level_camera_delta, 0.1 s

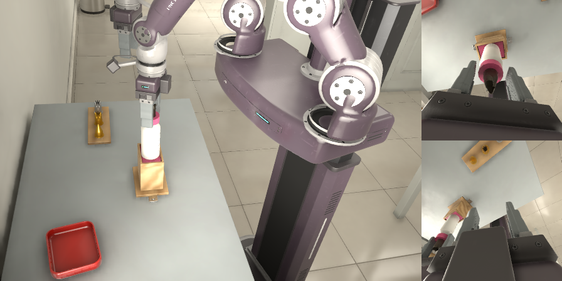R -180 503 1040, 1 100 0, 18 0 98, 54. L -93 570 817, 0 100 -1, 15 1 99, 58. Base. Camera 798, 6 61 79, 99 -10 0

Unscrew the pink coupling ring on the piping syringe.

R501500500 L501503500500500500500 B500500500
